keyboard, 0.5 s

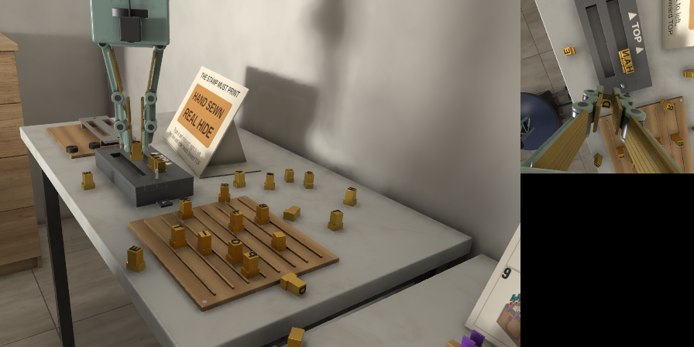R -205 252 793, 0 100 -1, 98 0 19, 15. Camera 369, 2 36 93, 100 -6 0

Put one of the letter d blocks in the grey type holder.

> a6 f5 w90 q21 x15
